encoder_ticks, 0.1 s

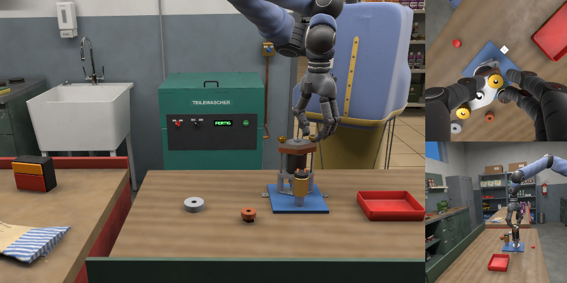R joints 122 12 -110 111 -67 24 117, 642 85 211, 0 0 -100, 32 95 1, 31, tips 0 -29 176, 15 24 178, -15 25 178. Torso joints 672. Base. Camera 1693 437 578, -78 -53 -34, -56 83 -2
3434,2190,797,3313,1287,2320,3380,31,0,-29,176,15,24,178,-15,25,178,672,0,0,2048

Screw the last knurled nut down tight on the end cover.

3450,2183,774,3313,1313,2330,3104,30,0,-27,177,15,25,178,-15,26,178,674,0,0,2048
